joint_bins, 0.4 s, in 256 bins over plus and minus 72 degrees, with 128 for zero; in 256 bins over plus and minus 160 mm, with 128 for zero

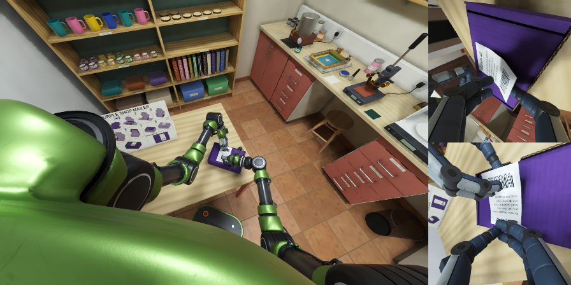R joints -21 -1 86 75 -67 79, 450 99 914, 15 56 -81, 15 -83 -55, 0, tips 0 -6 144, 12 2 146, -12 2 146. L joints 0 18 71 19 -79 -162, 536 121 909, -45 -48 -75, 84 7 -54, 23, tips 0 22 145, 12 -19 146, -12 -19 147. Torso joints 758. Base. Camera 96 26 1747, 46 19 -86, 38 -93 0

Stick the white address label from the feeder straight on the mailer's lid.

126 133 117 131 131 122 0 128 128 128 128 128 128 128 128 128 128 128 128 128 128 128 46 128 127 128 128 128 128 128 128 128 128 128 128 128
